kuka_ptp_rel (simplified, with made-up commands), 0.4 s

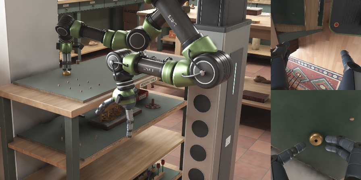R joints -20 33 69 -36 -84 -117, 678 -79 39, 0 -1 -100, -70 72 -1, 44, tips 0 -31 130, 12 30 131, -12 30 131. L joints -3 -51 143 0 -108 0, 176 217 -8, 39 -2 -92, -92 5 -39, 126, tips 0 75 145, 12 -74 147, -12 -74 147. Torso joints 577. Base. Camera -633 1328 565, 52 -80 -31, -83 -55 3

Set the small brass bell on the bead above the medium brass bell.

R: PTP_REL {A1 0.17, A2 -0.32, A3 -3.71, A4 -0.27, A5 3.34, A6 2.29}
